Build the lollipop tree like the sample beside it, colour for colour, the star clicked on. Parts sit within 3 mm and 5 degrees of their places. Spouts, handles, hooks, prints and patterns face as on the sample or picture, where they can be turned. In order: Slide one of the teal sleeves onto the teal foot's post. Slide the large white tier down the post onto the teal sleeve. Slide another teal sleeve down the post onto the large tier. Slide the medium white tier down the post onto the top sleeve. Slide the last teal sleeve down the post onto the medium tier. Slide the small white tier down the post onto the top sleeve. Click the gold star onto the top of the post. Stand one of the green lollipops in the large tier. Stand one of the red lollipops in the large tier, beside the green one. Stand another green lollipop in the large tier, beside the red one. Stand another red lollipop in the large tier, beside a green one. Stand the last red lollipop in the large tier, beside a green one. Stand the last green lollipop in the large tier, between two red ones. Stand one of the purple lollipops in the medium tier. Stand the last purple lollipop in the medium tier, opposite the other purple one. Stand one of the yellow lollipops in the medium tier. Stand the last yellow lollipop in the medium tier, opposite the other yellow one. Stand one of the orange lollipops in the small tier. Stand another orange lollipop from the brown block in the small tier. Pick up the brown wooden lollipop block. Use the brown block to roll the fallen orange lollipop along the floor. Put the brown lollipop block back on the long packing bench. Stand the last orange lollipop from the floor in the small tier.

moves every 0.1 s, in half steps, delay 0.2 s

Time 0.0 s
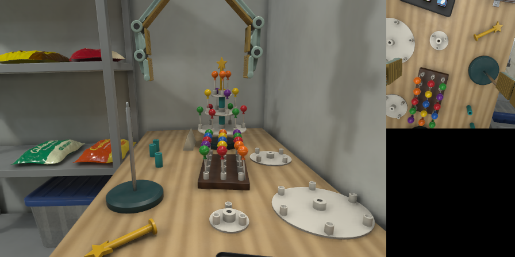C513 R502504371500600500400500500176e443342303

hold
B505500500
B517500500
B531500500
B537500500
B532500500
B518500500
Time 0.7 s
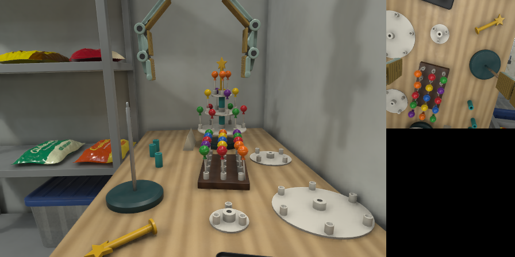C513 R502504381500600500400500500176e443342313

hold
hold
hold
hold
hold
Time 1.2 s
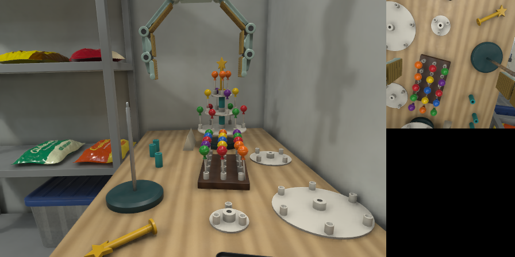C513 R502504386500600500400500500176e443342318

R494504514500500500460
R485510534500500500460
R473522562500500500460
R463532584500500500460
R458538596500500500460
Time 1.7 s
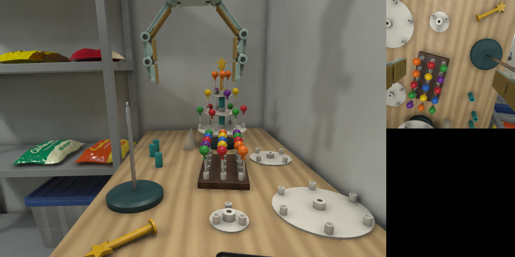C513 R499506393500600500400500500151e442346323

R456542597502500499460
R457542599502500499460
R457542599502500499460
R457542599504500499460
R458540596504500499462
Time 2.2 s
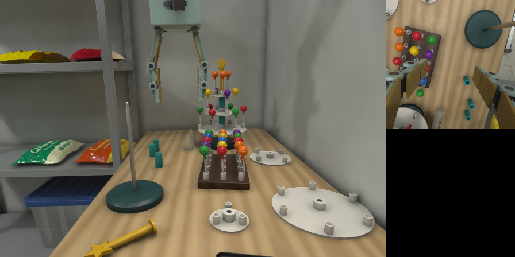C513 R489516416499600498400499500088e438358337

R458540598
R458544598
R458542598
R457542599
R457544599
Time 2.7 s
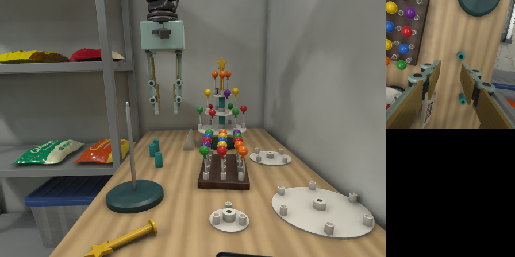C513 R477527442500600498400500500042e432376354

R460548596
R461554593
R464560588
R471562571
R480558552
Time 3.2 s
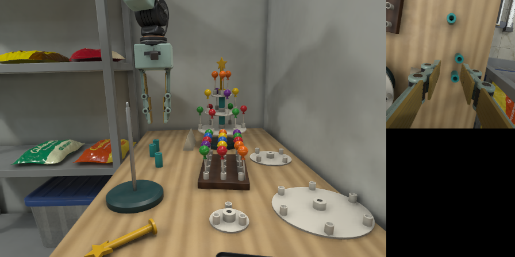C513 R465541469500600497400500500042e424408372

R490546528
R498532513
R503514503
hold
R500498500
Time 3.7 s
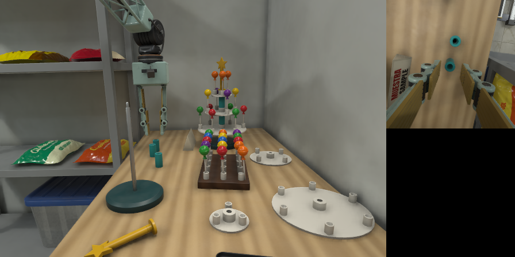C513 R462552477500600499400500500042e422422376

hold
R500502500502500499491
R500508500
R500516500
R500528500
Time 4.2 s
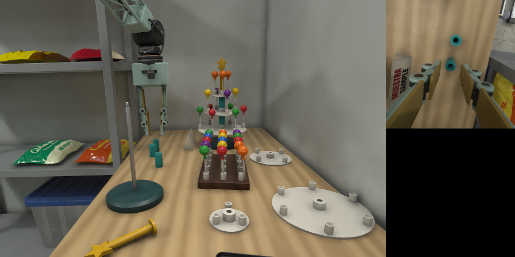C513 R462552477500600500400500500034e422420376

R500534500502498499500
R500526500
R500514500
hold
hold
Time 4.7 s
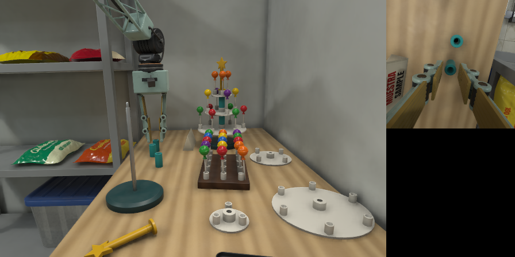C513 R462558477500600501400500499033e423423376

hold
R500500500500500500483
hold
R500502500
hold
hold
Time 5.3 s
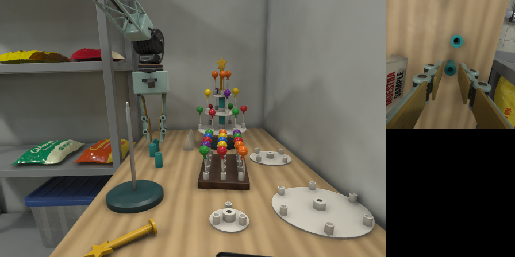C513 R462559477500600501400500499022e423423376

hold
R500502500500500500494
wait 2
R500488500
R501472498
R500446487
R500432471
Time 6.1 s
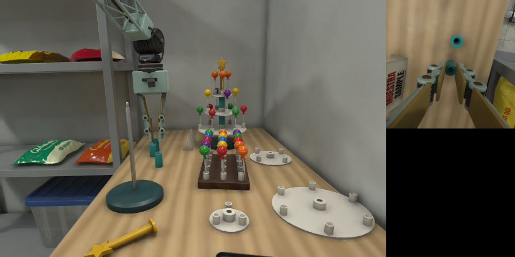C513 R462556476501600501400501499021e423421376

R499422448
R500424429
R500428416
R501434412
R502440410
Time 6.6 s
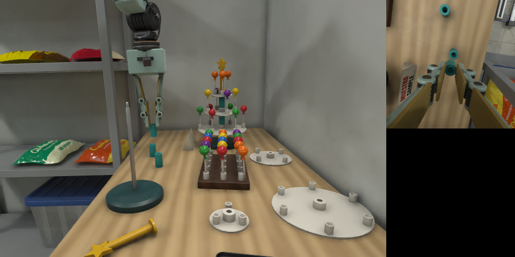C513 R462538462501600503400501499021e422391366

R502444408
R501444406
R501442406
R502444408492500502500
R502446408
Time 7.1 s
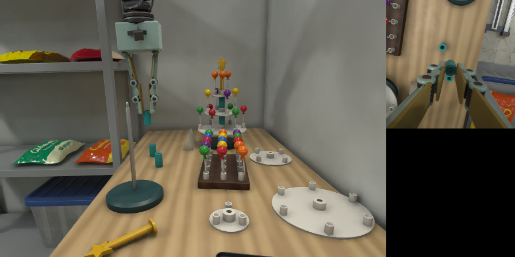C513 R462522437501600504400501499021e422363351

R499446406
R501444406
R503444405
R502446408
R502450408
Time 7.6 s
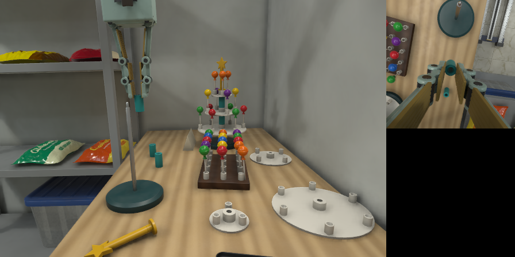C513 R462507412501600503400501499021e421342333

R502454408
R500466416
R501480433
R502498458494502502500
R502510479
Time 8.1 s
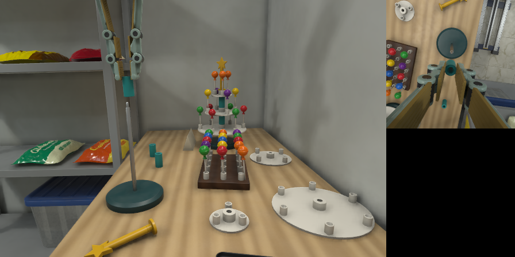C513 R462497390501600502400501499021e419328317

R502510493
hold
R500500500
hold
hold
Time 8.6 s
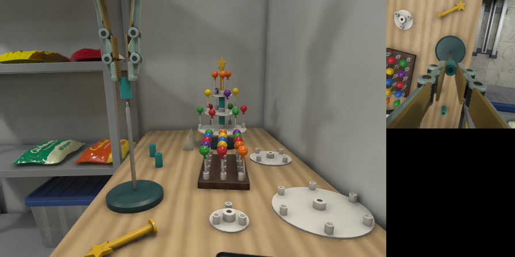C513 R462498387500600500400500500021e420328317

hold
R501510502
R502520501
R502530501
R500532500502500499500
R500536500
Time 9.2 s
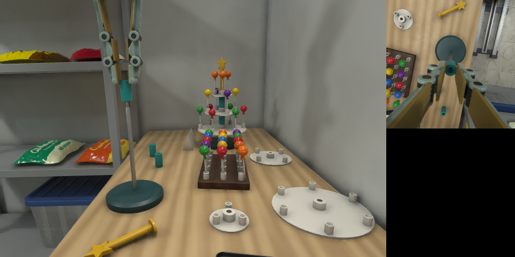C513 R463501387500600500400500500021e421330319

R499544498
R500564500
R500580500
R500586500
R500586500
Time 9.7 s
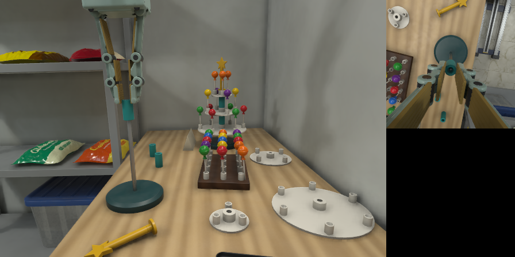C513 R463512387500600500400500500021e424335324

R500586500
R500586500
R500584500
R500580500
R500568500
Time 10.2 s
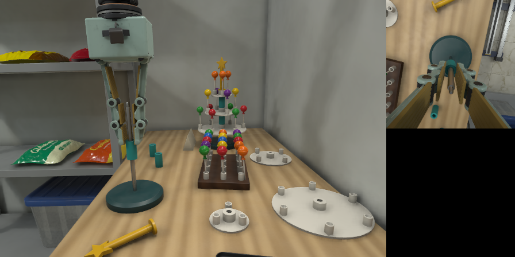C513 R463538387500600500400500500021e432353337

R500554500
R499534498
R500524500500500500520
R500510500
hold
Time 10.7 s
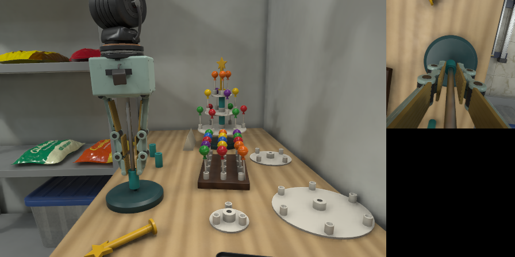C513 R463553387500600501400500500021e436362343

hold
hold
hold
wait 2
R500484500
R501466496
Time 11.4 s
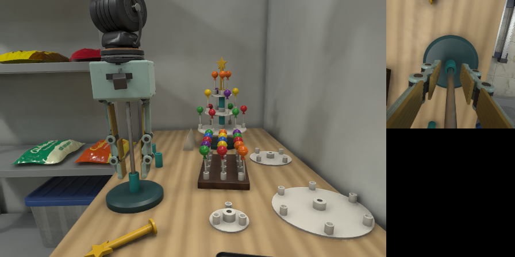C513 R463554387500600501400500500042e436363343

R505460467
R520468440
R554484436
R587494449
R606504462
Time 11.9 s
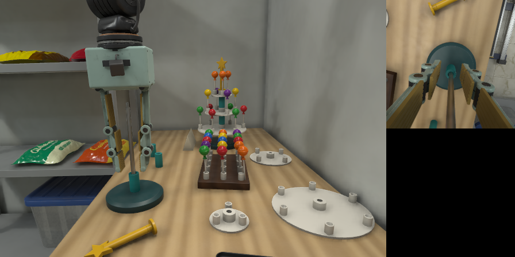C513 R466546378501600501400501500042e439355334

R609506467
R611504475
R614504476
R612504477
R613506479
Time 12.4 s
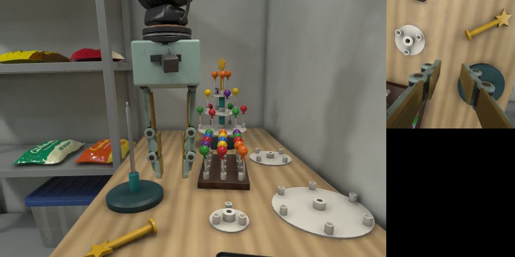C513 R494547369499600501400499500042e457360325

R614506483
R614506484
R616506490
R615504495
R614506503
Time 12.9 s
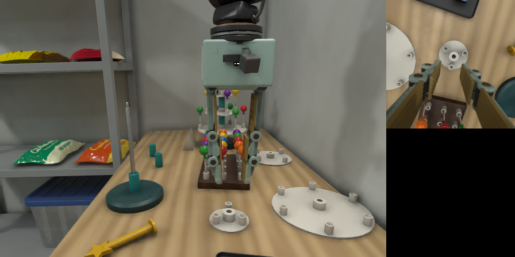C513 R524548364498600500400498500042e473370317

R614506512
R613512520
R606520525
R584536523
R559548516
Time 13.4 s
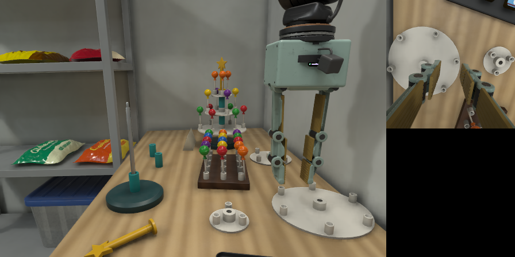C513 R554550366498600500400498500042e486388315

R530546510
R512532507
R501516504
hold
hold
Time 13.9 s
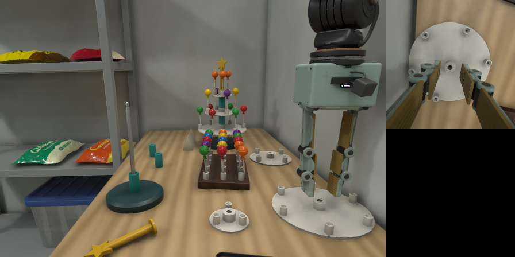C513 R565559369499600500400499500042e491400316

hold
R501514502500500500491
R501528502
R500534500
R500524500499498498500
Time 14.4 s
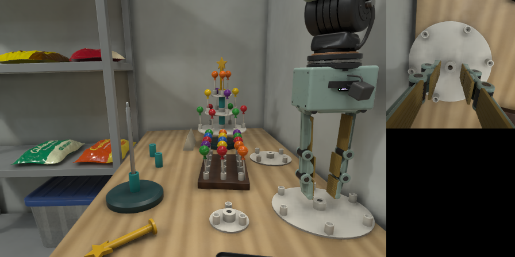C513 R565560369500600500400500500042e491400316

R500510500
R500506500
hold
R500500500500500500482
hold
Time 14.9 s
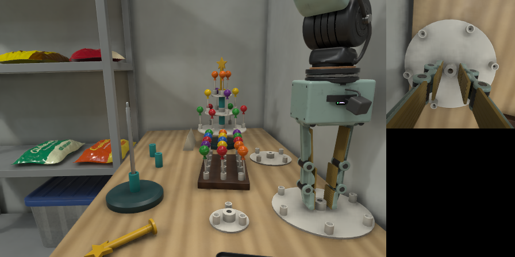C513 R565566369500600500400500499033e491404317

hold
R500502500
hold
hold
hold
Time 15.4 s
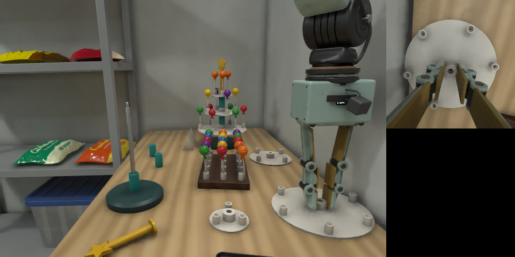C513 R565566369500600500400500499024e491404317

hold
R500488500
R500470500
R500442500500502500500
R501418502500504500500
R494400502501506502500
R484392503499506502500
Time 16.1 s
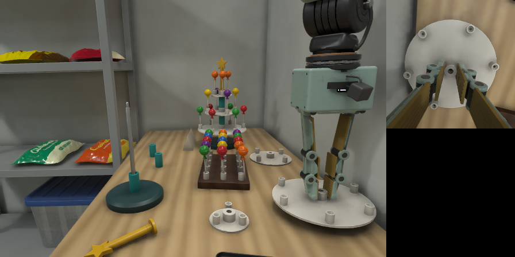C513 R565558369501600500400501500024e490399316

R470392505499506502500
R455398509499506502500
R436408511499506502500
R422420513497508503500
R412434514497508503500
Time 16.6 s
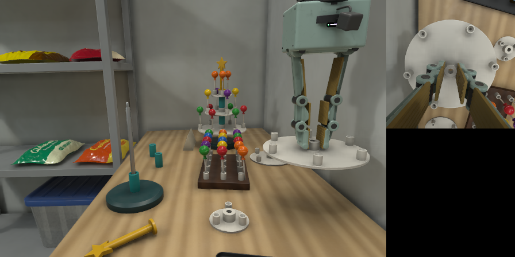C513 R555528371501600501400501507024e478373313

R403448519497506503500
R397458518499504502500
R393466518499504504500
R393468518497506505500
R393470518497506505500
